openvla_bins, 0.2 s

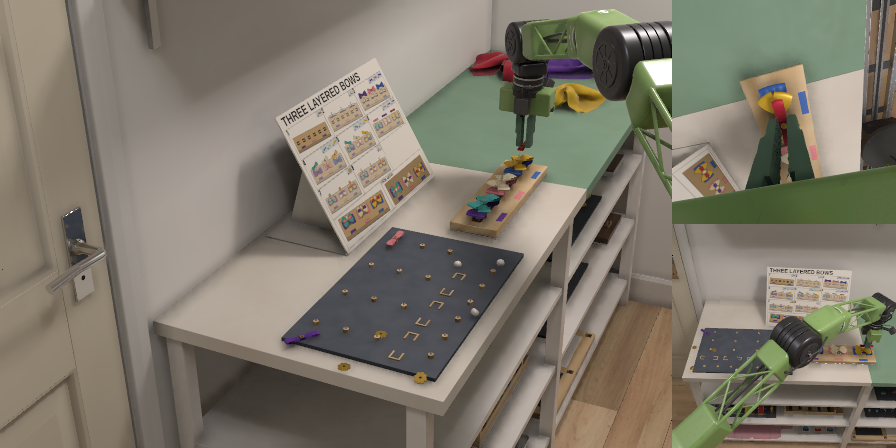R 416 -168 2147, 3 89 45, 88 19 -43, 10. Base. Camera 910, -3 -89 -45

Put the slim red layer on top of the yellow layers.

124 131 129 128 128 128 0 128 128 128
